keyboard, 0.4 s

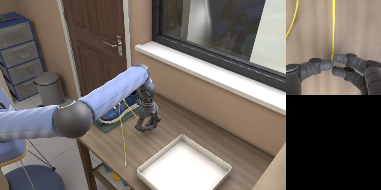R 7 926 961, -2 100 6, 79 -2 61, 0, tips 0 -12 159, 15 8 161, -15 7 160. Base. Camera 961, -1 59 81, 100 2 0

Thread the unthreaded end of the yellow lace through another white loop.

> d48 f23 s55 k2 q2 l1 thumb 0 2 -1 index 0 -2 -1 middle 0 -1 -1
